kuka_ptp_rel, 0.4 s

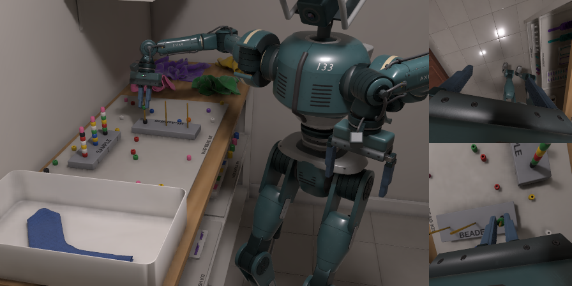R joints 96 130 -99 94 -74 76 -66, 172 -632 116, 34 17 -92, 47 -88 1, 16. L joints -29 131 33 103 124 -80 32, 428 311 280, 0 0 -100, 0 -100 0, 110. Torso joints 436. Base. Camera 1280 626 805, -69 -57 -46, -64 77 1

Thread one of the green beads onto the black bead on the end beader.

R: PTP_REL {A1 1.06, A2 -0.71, A3 -6.04, A4 -1.43, A5 -0.20, A6 -4.80, A7 -2.02}
R: GRIP(6.7)
L: PTP_REL {A1 0.14, A2 0.06, A3 0.10, A4 -0.21, A5 0.18, A6 -0.29, A7 -0.11}
SET_torso({t1 -2.2})
